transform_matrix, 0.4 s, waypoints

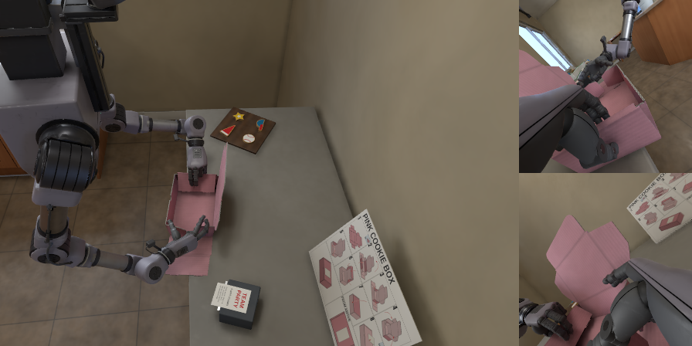R 289 -67 99, 24 96 -14, 97 -22 12, 96, tips 15 -23 119, 25 99 126, 5 106 125, -11 40 66, -27 38 59. L 333 156 53, -3 -27 -96, 12 96 -27, 32, tips 15 -24 124, 23 -71 125, 5 -71 126, -12 -42 57, -28 -39 52. Base. Camera 266 -819 1252, 22 61 -76, 97 -24 8
right matrix: -0.087 0.967 0.240 0.289 0.166 -0.224 0.960 -0.067 0.982 0.123 -0.141 0.099; gripper: 0.096; thumb: 0.015 -0.023 0.119; index: 0.025 0.099 0.126; middle: 0.005 0.106 0.125; ring: -0.011 0.040 0.066; little: -0.027 0.038 0.059
left matrix: -0.992 0.118 -0.035 0.333 0.123 0.956 -0.268 0.156 0.002 -0.270 -0.963 0.053; gripper: 0.032; thumb: 0.015 -0.024 0.124; index: 0.023 -0.071 0.125; middle: 0.005 -0.071 0.126; ring: -0.012 -0.042 0.057; little: -0.028 -0.039 0.052
base: 0.000 0.000 0.000

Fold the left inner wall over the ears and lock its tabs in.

right matrix: -0.091 0.972 0.215 0.287 0.164 -0.198 0.966 -0.067 0.982 0.123 -0.141 0.098; index: 0.026 0.106 0.124; little: -0.027 0.038 0.060
left matrix: -0.992 0.117 -0.035 0.333 0.122 0.956 -0.268 0.156 0.002 -0.271 -0.963 0.053; gripper: 0.030; thumb: 0.015 -0.025 0.123; index: 0.022 -0.071 0.125; middle: 0.005 -0.069 0.125; little: -0.027 -0.039 0.052
